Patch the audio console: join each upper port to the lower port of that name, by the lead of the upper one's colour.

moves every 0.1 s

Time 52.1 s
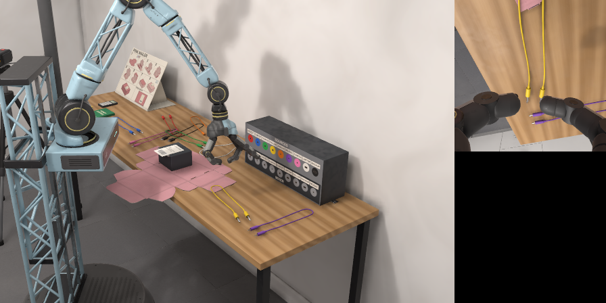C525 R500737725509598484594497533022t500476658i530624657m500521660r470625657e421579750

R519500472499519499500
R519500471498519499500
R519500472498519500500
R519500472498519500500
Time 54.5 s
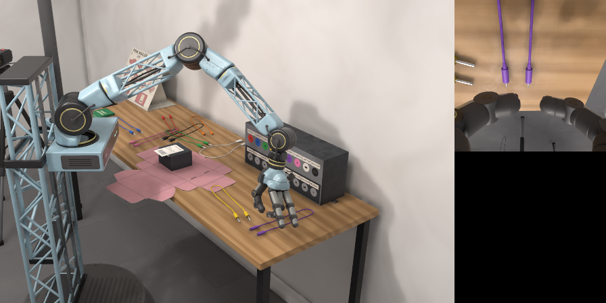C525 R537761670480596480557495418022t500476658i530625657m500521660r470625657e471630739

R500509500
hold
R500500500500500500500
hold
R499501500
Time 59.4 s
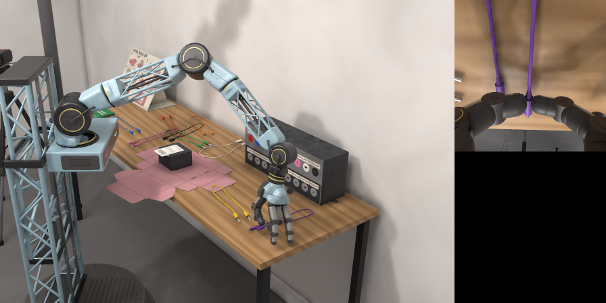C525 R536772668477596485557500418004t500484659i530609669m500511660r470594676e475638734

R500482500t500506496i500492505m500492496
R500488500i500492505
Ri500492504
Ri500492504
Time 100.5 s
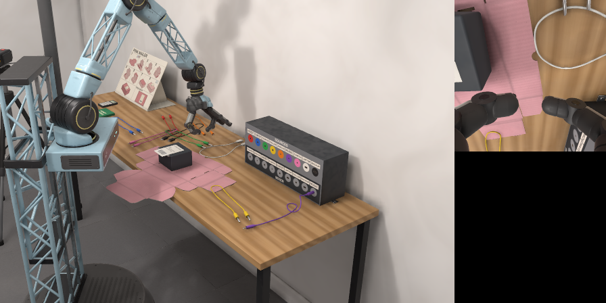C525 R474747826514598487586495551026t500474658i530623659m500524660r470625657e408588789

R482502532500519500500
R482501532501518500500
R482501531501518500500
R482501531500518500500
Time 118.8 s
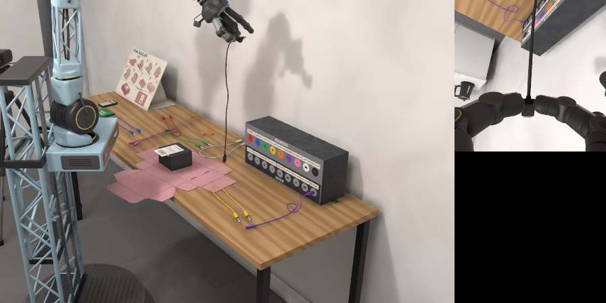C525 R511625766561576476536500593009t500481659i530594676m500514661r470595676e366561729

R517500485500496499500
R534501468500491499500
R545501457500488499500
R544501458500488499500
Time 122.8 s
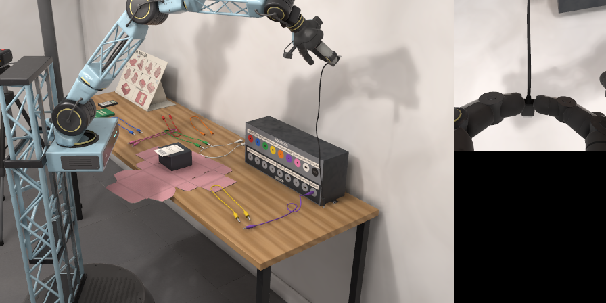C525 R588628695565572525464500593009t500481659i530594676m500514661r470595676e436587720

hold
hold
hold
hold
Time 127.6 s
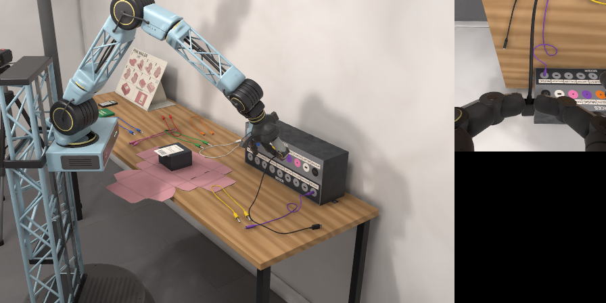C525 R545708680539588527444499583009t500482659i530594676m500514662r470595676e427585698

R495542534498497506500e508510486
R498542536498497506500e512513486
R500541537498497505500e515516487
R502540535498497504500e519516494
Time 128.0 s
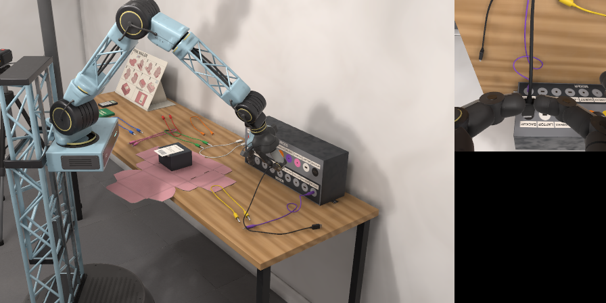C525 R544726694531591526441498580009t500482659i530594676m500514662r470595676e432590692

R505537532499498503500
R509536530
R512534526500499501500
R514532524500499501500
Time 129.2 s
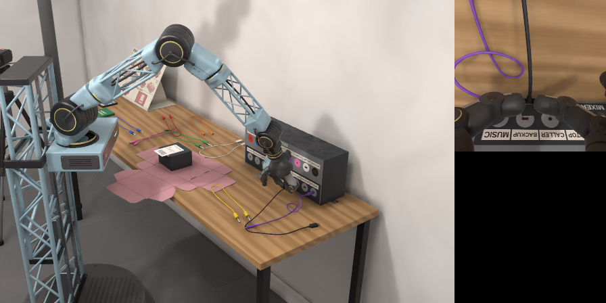C525 R560762721527593526439496579009t500482659i530594676m500514662r470595676e459615701

R503505504e504504502
R501502502e501502500
hold
hold
hold
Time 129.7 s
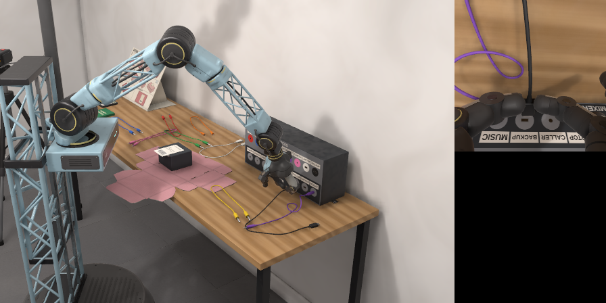C525 R560764723528592526439496579009t500482659i530594676m500514662r470595676e460616702

R503500502t500520486m500467474
R506502503
R510504506500500501500
R513506508501500501500
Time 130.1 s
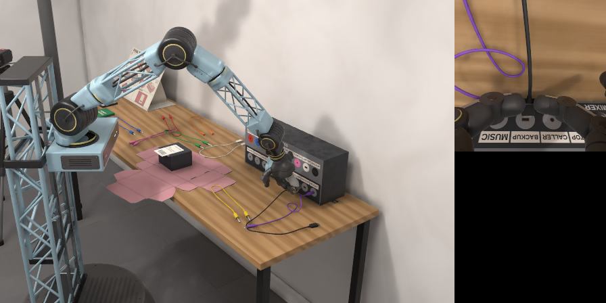C525 R562764723528592526439496579009t500482659i530594676m500514662r470595676e462618703

R516506510501500501500
R515506509501500501500
R512504507
R508503505
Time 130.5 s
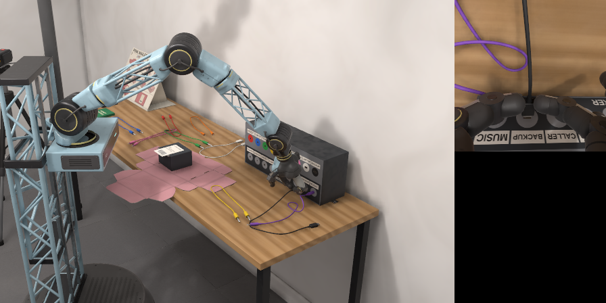C525 R568767727526593527439494579009t500482659i530594676m500514662r470595676e466624705

hold
hold
R500499500
hold
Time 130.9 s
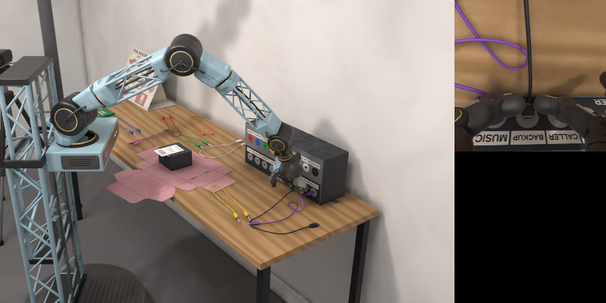C525 R569768728526593527439494579009t500482659i530594676m500514662r470595676e466624706

hold
R501500501
R502501502
R503502504
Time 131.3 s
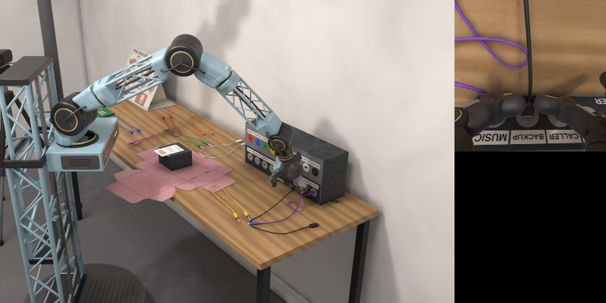C525 R570768729526593527439494579009t500482659i530594676m500514662r470595676e467625706

R504502504
R504502504
R504502504
R504502504
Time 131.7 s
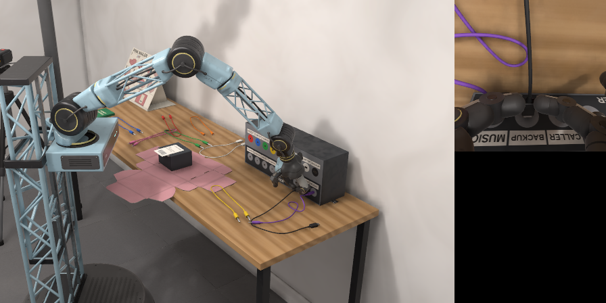C525 R572769730526593527439494579009t500482659i530594676m500514662r470595676e468626707

R505501504
R504501503t500520487m500467473
R504500503
hold
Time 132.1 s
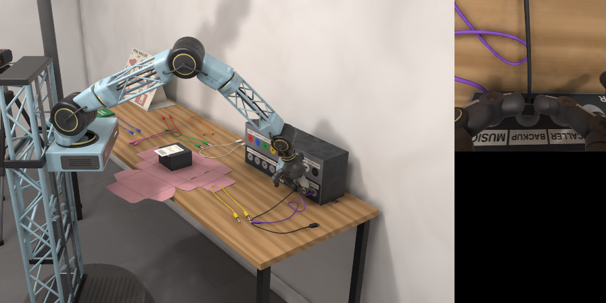C525 R573769731526593527439494579009t500481660i530594676m500514662r470595676e468627708

hold
R503500503
R504500504
hold
R505500504
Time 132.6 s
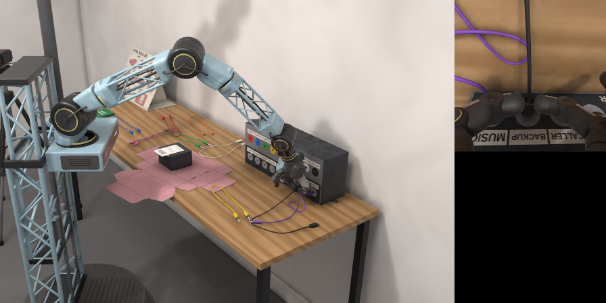C525 R573769731526593527439494579009t500481660i530594676m500514662r470595676e469628708

hold
R505500504501500500500
hold
hold
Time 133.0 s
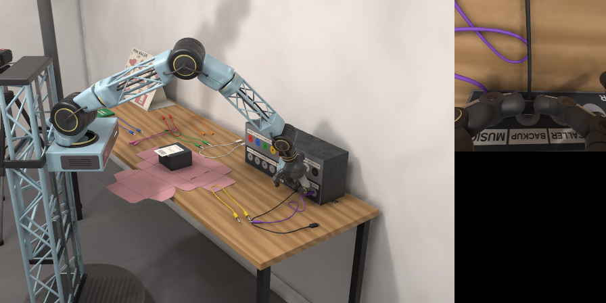C525 R573769731526592528438494578009t500481660i530594676m500514662r470595676e469628708

hold
R502499503
R501500502t500516490m500474481
Rt500506497m500490495
R500500501t500499500m500500501
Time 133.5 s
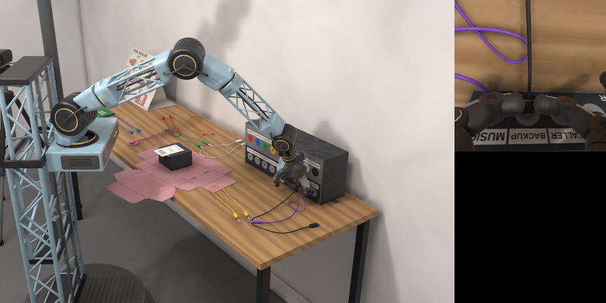C525 R573769731526592528438494578009t500481660i530594676m500514662r470595676e469628708

Rm500501500
Rt500499500
Rt500498500m500502500
Rt500496500m500504500
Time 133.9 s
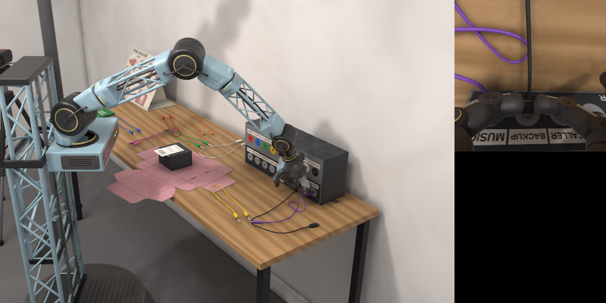C525 R573769731526592528438494578011t500480660i530594676m500515662r470595676e469628707

R500500501499501501500t500493499i500510495m500507499r500509496
R499501501497500501500t500492499i500519489m500507498r500516491
R498504501492499500500t500493499i500520488r500527483
R496507500488498500500t500495498i500519487r500524483
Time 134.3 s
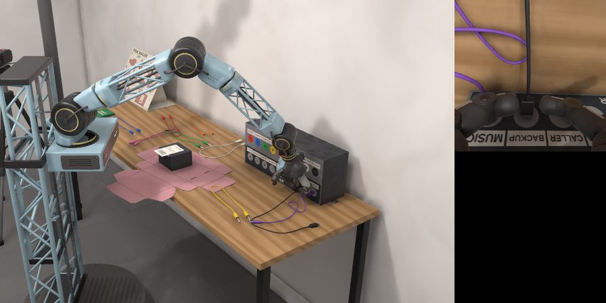C525 R573770731525594524438497578025t500474658i530610668m500522660r470609668e469627712

R495507501487498500500i500513490r500515489
R496506500489499500500t500499499i500508494
Ri500505496
Rt500501501i500503498
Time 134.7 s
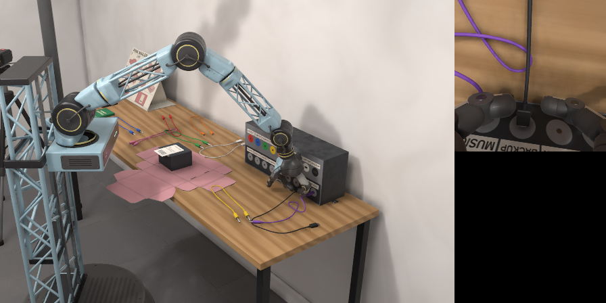C525 R571772731526596511436509576028t500472657i530623658m500523660r470625657e469626724

hold
Rt500502501
R500501500m500498500
R500502499t500505501m500495500
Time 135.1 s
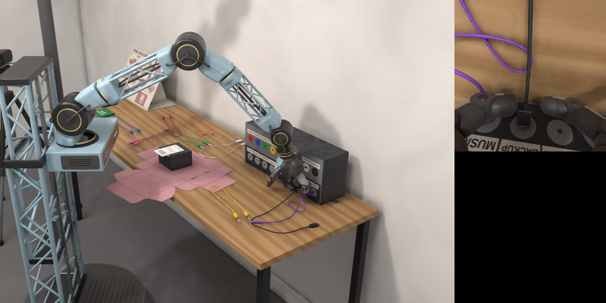C525 R572772731526596510436509576025t500473657i530625657m500522660r470625657e469626724

R500503499t500505501
R500503499t500505500m500495500
Rt500504500m500495500
R500502500500500501500t500504500m500495500
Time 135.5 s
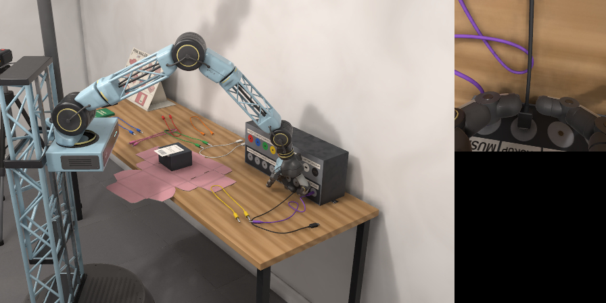C525 R572772731526596510436509576014t500478658i530625657m500516660r470625657e469626724

Rt500504500m500495500
R500501500t500504500m500495500
Rt500504500m500495500
Rt500504500m500495500
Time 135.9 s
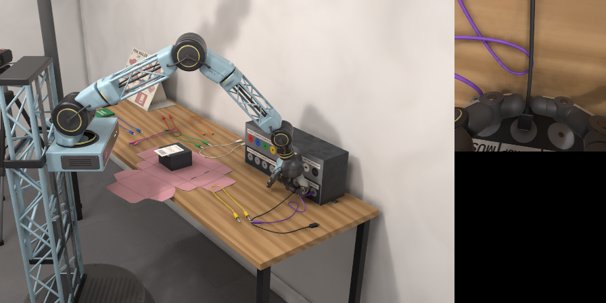C525 R572773730525596510436509576004t500482658i530625657m500510660r470625657e470626724

R500499500t500505500m500495500
R500498501t500500499m500498500
R501498502t500507496i500498502m500490494r500498501
R503498504t500513491i500494505m500480486r500495504
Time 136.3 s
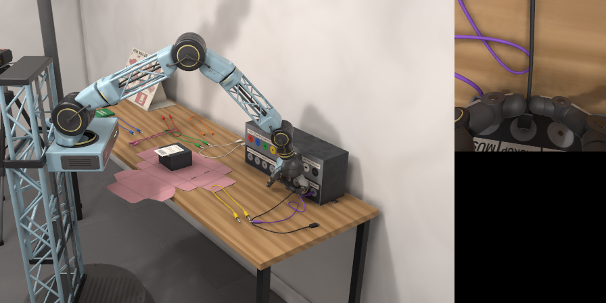C525 R571772731525596510436508577002t500483658i530624657m500508661r470624658e470626724

R505499505t500519488i500493506m500472479r500492506
R506500507t500519488i500492506m500471478r500492506
R508501508i500492506r500492506
R508500508i500492506r500492505
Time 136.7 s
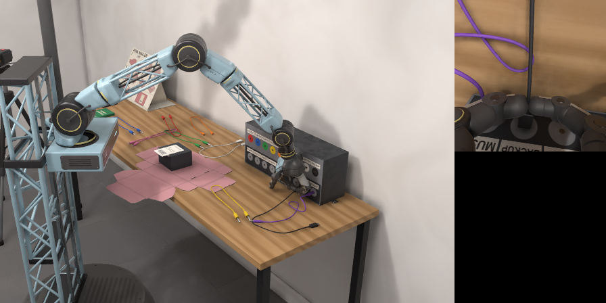C525 R573772731525596510436508577000t500485657i530615665m500507659r470615665e470627725

R506500508i500492505r500492505
Ri500492505m500472480r500492505
Ri500492505r500492505
R506500508i500492505r500492505
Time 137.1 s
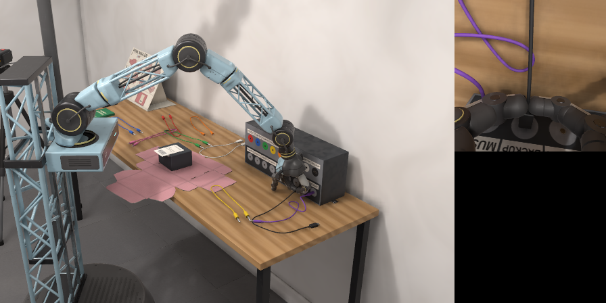C525 R573772731525596510437508577000t500485657i530605672m500507659r470604671e470627725

Ri500492504r500492504
R505500508i500495502r500492504
R503500507
R501499505i500498501e500500507
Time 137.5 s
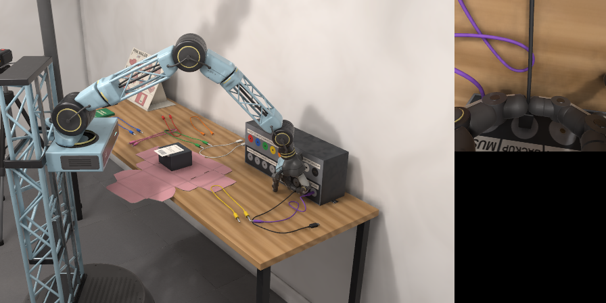C525 R573772731525596510437508577000t500485657i530598675m500507659r470596675e470627724

R500499503t500512493i500505497m500481487r500506497
R498500502t500501498i500516490m500499497r500517491
Rt500493501m500512501r500522487
Rt500492501i500516489m500515501r500522485
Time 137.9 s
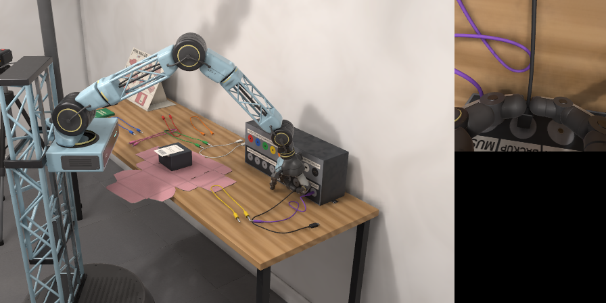C525 R572772732525596510436508577007t500482657i530612666m500512658r470614666e470627725

Rt500492502i500512492m500515502r500513490
R500500500t500494501i500509494m500507501r500508493
R499499499t500495501i500507495m500501501
R499498499m500498500
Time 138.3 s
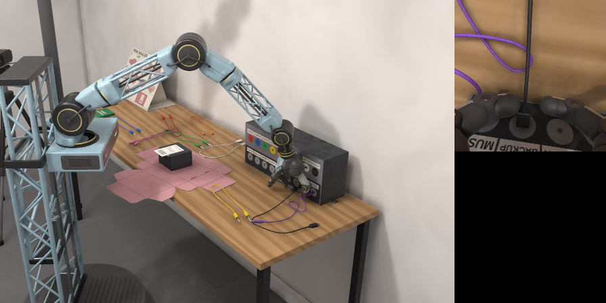C525 R572772732525596510436508576023t500475658i530623658m500522660r470624657e470627725

R498497499
R498497500t500500501
R498497500t500502500i500502498
Rt500503500
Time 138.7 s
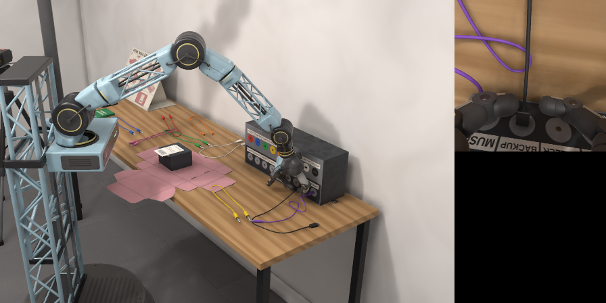C525 R571771731525596510436508576022t500475659i530623658m500521660r470625657e469625725

Rt500503499
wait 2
R499497499
R498494498t500498500m500502500
R497488494500501500500t500497500m500503500
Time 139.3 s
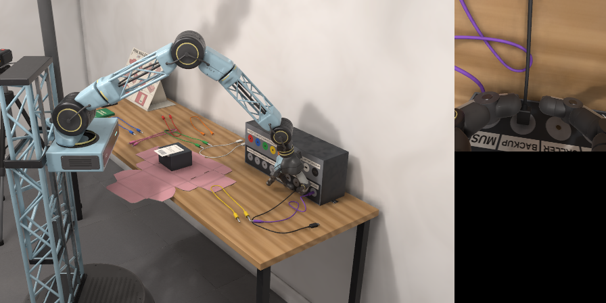C525 R571770731525596510436509577020t500477658i530623659m500521660r470625657e469624725

R495484489501502500500
R495480480502505500500
R495477471503507500500
R498479462504510499500
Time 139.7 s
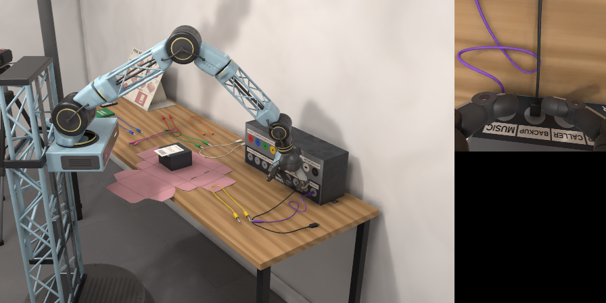C525 R570763725526596510440507580026t500474658i530623659m500523660r470625657e465619720

R501483455505512499500e492492474
R504490450506513499500e496499472
R507495448506514499500
R508498446505514499500
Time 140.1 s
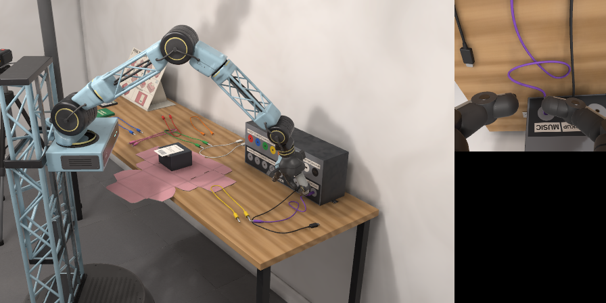C525 R570757707529595513455502589026t500474658i530623659m500523660r470625657e462617709

R508498447505513498500
R507498453504512498500
R505497461504510498500
R504497473503507498500
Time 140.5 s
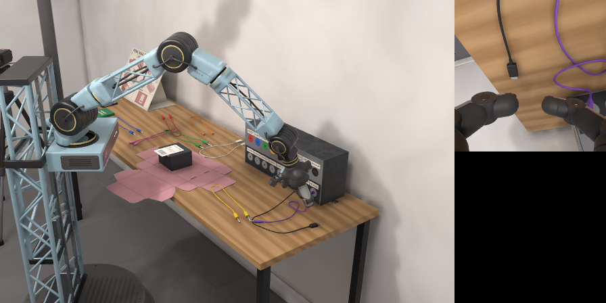C525 R574756685534593514473496596026t500474658i530623659m500523660r470625657e462620697

R502498482501505499500
R501499491
R500499498500501500500
hold
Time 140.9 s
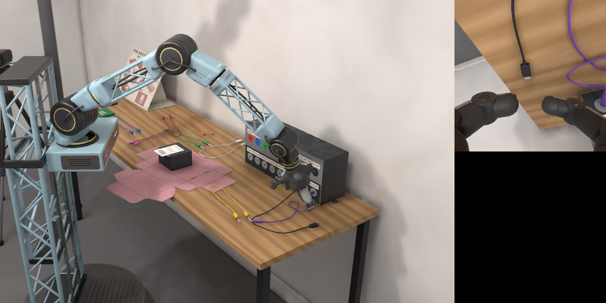C525 R575756680535593513477495597026t500474658i530623659m500523660r470625657e461621695

hold
R502505500500498500500
R504512500500496500500
R506521499500494500500e509519493
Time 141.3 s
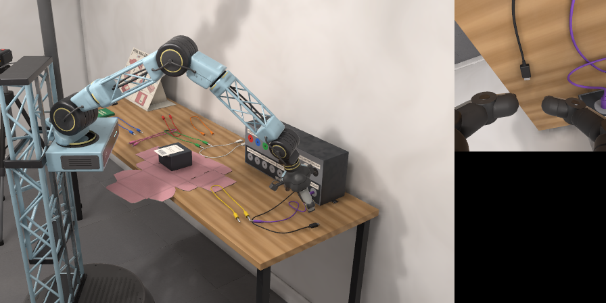C525 R575757680535593514476495597026t500474658i530623659m500523660r470625657e462623694

R508527499500492500500e511525490
R508532500500491499500e512529488
R508533499500492499500e511530487
R505530500500495500500
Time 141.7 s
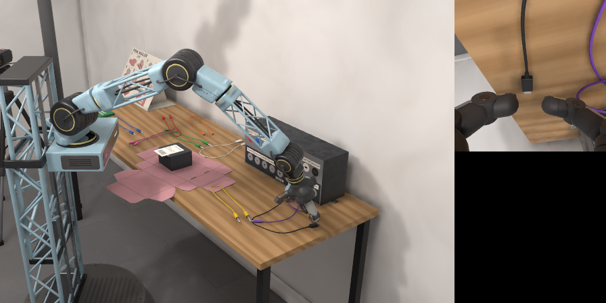C525 R578770680533593518464495593026t500474658i530623659m500523660r470625657e467634690

R503525500500497500500
R501519500
R500514500
R500509500
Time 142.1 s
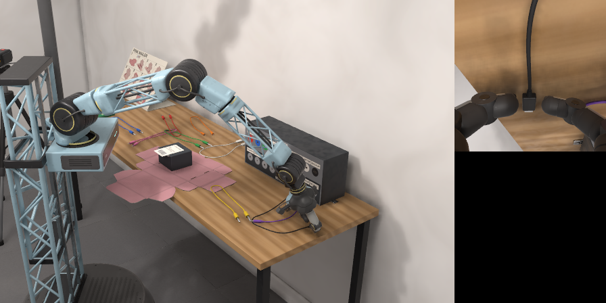C525 R579778680532593519461494592026t500474658i530623659m500523660r470626656e469641687

R499507500r500499501
hold
Rr500498502
Ri500502498
Rr500497502
Rt500501501m500498500r500498502
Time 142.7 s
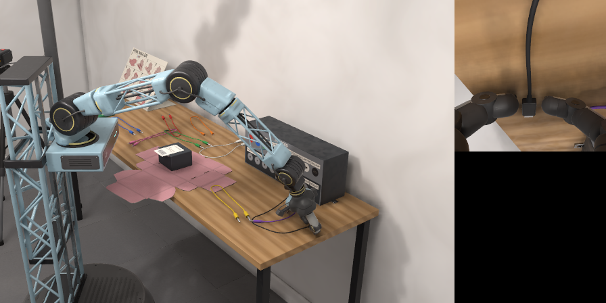C525 R579780680532593519462494592026t500474657i530623659m500523660r470625657e470642687

Rt500505501m500495500r500499501
Rm500495500
Rt500504500m500495500r500499501
Rt500503500m500495500
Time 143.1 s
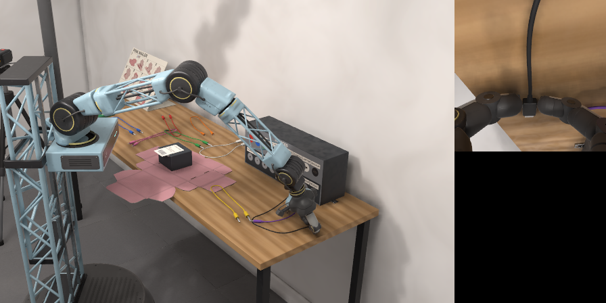C525 R579780679532593519462494592016t500479658i530623659m500518660r470625657e470642687

Rt500503500m500495500
Rt500503500m500495500
Rt500499500m500499499
R500502501t500502499i500501499m500494497r500498502
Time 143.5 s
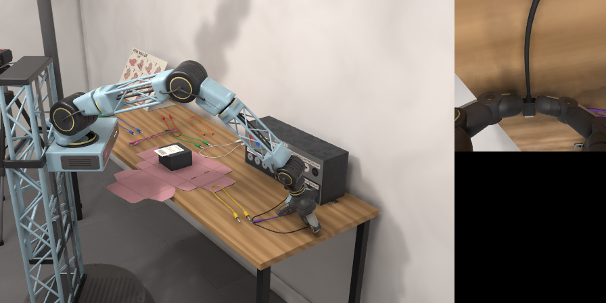C525 R579780679532593519462494592012t500480658i530622659m500515660r470625657e470642687

Ri500499501r500496503
Rt500503499i500498502r500495504
hold
Ri500497502r500493505
Rr500494505
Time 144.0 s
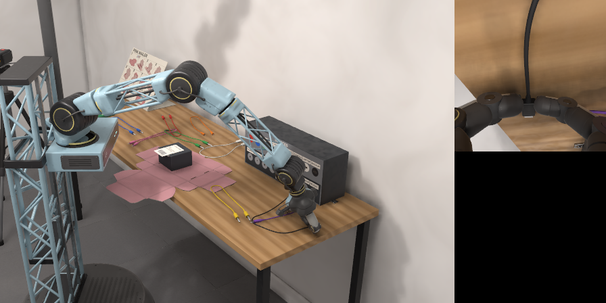C525 R579780680532593519462494592011t500480658i530622660m500515660r470621660e470642687

hold
Ri500494504m500495498r500496503
hold
hold
